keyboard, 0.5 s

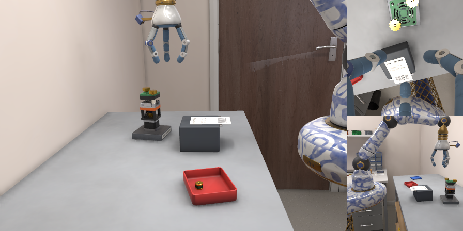R -20 70 923, -1 100 -1, 82 1 57, 60, tips 0 -38 146, 33 19 146, -33 19 147. Base. Camera 322, -1 26 97, 100 4 0

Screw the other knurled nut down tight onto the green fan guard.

-
